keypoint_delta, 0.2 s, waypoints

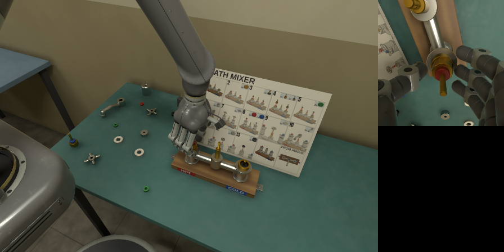R 20 542 476, -1 100 -1, -67 -1 -74, 40, tips 0 -32 175, 30 29 178, 0 31 178, -30 30 178. Camera 661, 1 70 71, 100 -1 0

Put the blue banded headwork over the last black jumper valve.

R500488500497500497503500504t500500500i500500500m500500500r500500500
